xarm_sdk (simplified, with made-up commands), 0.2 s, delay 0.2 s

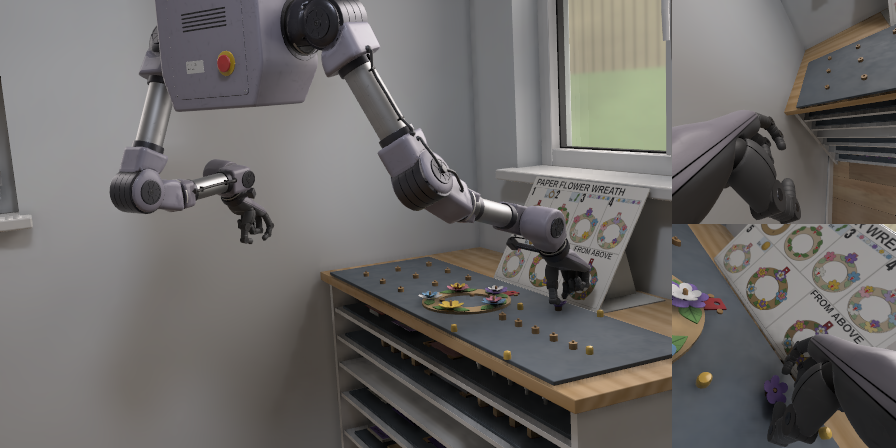R 457 -490 28, 1 -1 -100, 100 -7 1, 22, tips 15 21 109, 23 73 110, 5 43 74, -11 40 66, -27 37 59. L 306 290 149, 0 0 -100, -99 -14 0, 23, tips 15 -20 108, 23 -73 109, 5 -43 74, -11 -40 66, -27 -37 59. Base. Camera -1202 -1167 519, 78 61 -16, 61 -79 -7
right.set_servo_cartesian([456.9, -489.9, 27.9, 179.7, 0.3, 85.8])
right.set_gripper_position(199)
right.move_thumb(14.9, 20.7, 108.9)
right.move_index(23.3, 72.8, 109.8)
right.move_middle(5.0, 43.5, 73.9)
right.move_ring(-11.3, 39.9, 65.9)
right.move_little(-27.0, 37.5, 59.1)
left.set_servo_cartesian([305.8, 290.2, 148.6, 179.9, 0.1, -81.7])
left.set_gripper_position(208)
left.move_thumb(14.9, -19.9, 108.2)
left.move_index(23.3, -73.5, 109.4)
left.move_middle(5.0, -43.2, 73.7)
left.move_ring(-11.3, -39.8, 65.9)
left.move_little(-27.0, -37.2, 59.3)
base.move(0.0, 0.0, 0.0)

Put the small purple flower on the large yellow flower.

right.set_servo_cartesian([456.0, -491.1, 22.9, 179.7, 0.4, 85.7])
right.set_gripper_position(197)
right.move_thumb(15.0, 21.0, 108.9)
right.move_index(23.2, 72.1, 109.8)
right.move_middle(5.0, 43.5, 74.0)
right.move_ring(-11.5, 40.0, 65.3)
right.move_little(-27.5, 38.0, 58.6)
left.set_servo_cartesian([305.6, 289.9, 148.5, 179.9, 0.0, -81.7])
left.set_gripper_position(207)
left.move_thumb(14.9, -19.7, 108.2)
left.move_index(23.1, -73.1, 109.3)
left.move_middle(5.0, -43.2, 73.5)
left.move_ring(-11.5, -39.7, 65.4)
left.move_little(-27.2, -37.1, 59.4)
